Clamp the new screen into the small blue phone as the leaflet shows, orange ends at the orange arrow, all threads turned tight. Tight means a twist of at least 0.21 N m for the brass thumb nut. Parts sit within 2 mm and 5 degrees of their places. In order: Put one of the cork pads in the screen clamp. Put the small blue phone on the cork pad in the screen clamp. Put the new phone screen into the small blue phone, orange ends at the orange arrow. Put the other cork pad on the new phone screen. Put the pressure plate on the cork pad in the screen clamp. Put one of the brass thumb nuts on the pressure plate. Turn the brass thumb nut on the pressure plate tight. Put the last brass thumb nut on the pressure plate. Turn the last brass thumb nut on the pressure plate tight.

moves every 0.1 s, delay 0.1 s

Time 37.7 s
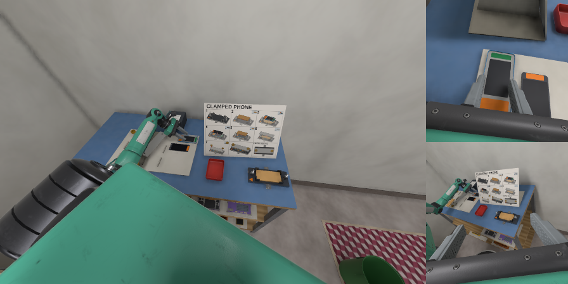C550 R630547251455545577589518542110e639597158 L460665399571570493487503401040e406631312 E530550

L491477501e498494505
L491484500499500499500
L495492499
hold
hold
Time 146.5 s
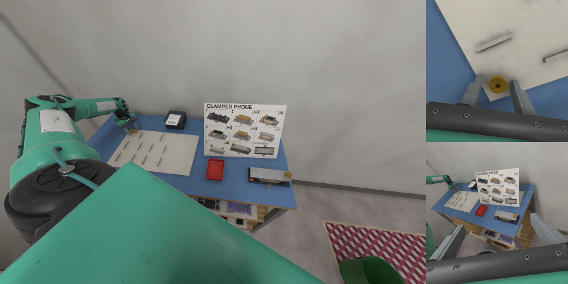C550 R630546251455545577589518542110e639597158 L369670412500600500436500423045e380568333 E530550

hold
hold
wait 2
L500492499
L501484498500499500500
L508477495500495500500
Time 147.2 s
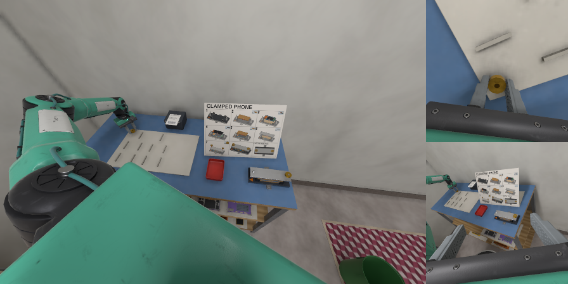C550 R630546251455545577589518542110e639597158 L369667412500600500436500423028e379566331 E530550

L518474491500490500500
L530477486501483500500
L541482481500478499500
L549488478500474499500
L553493477500471499500
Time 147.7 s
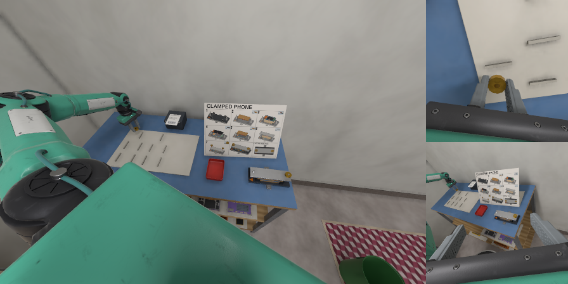C550 R630546251455545577589518542110e639597158 L384658406500600500459500409028e372561325 E530550

L555496477500470500500
L555496476500470499500
L555496476500470499500
L554497475500470499500
L555497476500470499500
